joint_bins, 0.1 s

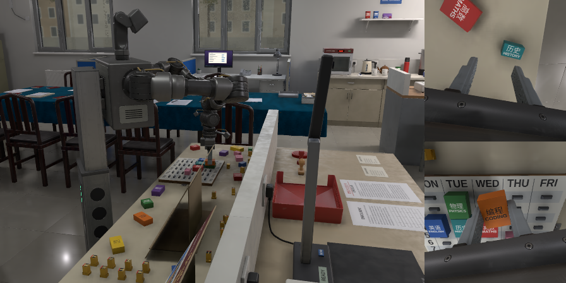R joints 88 13 -113 112 -69 -11 31, 419 -101 75, 0 0 -100, -40 -92 0, 37. L joints 93 27 -126 73 -58 12 84, 601 315 72, -1 0 -100, 81 59 -1, 54. Torso joints 789. Base. Camera -298 -1717 678, 40 88 -28, 91 -41 0

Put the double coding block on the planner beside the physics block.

126 126 128 125 127 127 137 66 125 129 129 122 129 130 121 126 129 128 128 128
